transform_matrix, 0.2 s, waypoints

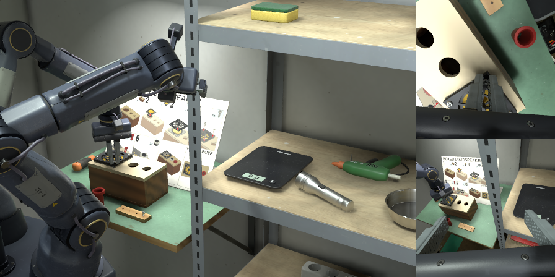R 298 -283 480, 72 48 -50, 51 -86 -9, 110. L 488 148 123, 0 0 -100, -83 56 0, 8. Base. Camera -610 -1095 876, 72 57 -39, 62 -79 -2
right matrix: 0.469 0.510 0.721 0.298 0.186 -0.855 0.484 -0.283 0.863 -0.093 -0.496 0.480; gripper: 0.110
left matrix: -0.557 -0.831 0.001 0.488 -0.831 0.557 -0.001 0.148 0.001 -0.001 -1.000 0.123; gripper: 0.008
base: 0.000 0.000 0.000

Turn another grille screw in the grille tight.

right matrix: 0.469 0.510 0.721 0.298 0.187 -0.855 0.483 -0.283 0.863 -0.092 -0.496 0.480
left matrix: -0.885 -0.466 -0.001 0.489 -0.466 0.885 -0.001 0.149 0.001 0.000 -1.000 0.123; gripper: 0.000
